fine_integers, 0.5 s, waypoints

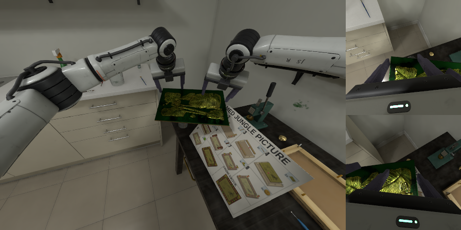R 644 -121 312, 52 -1 -85, -23 -96 -13, 100. L 683 93 315, 54 0 -84, 21 -97 14, 100. Base. Camera 154 11 593, 75 10 -65, 14 -99 0
64367,-12148,31187,-29394,3995,-8330,10014,68344,9261,31452,29232,3709,8516,9982,0,0,0

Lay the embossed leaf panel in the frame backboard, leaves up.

64293,-10385,31603,-28896,3631,-8252,9600,67908,7527,31609,28926,3898,8257,9589,2254,25,530
